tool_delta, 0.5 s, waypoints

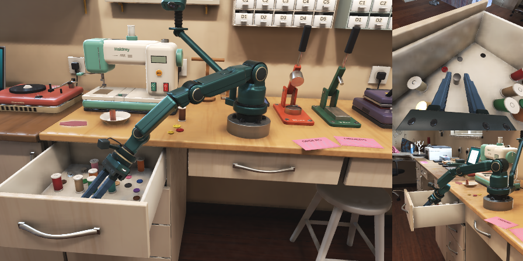R -287 474 636, -59 68 -44, -60 0 80, 30. Camera 532, 1 37 93, 100 -3 0

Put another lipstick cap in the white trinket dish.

R488500518499504500500
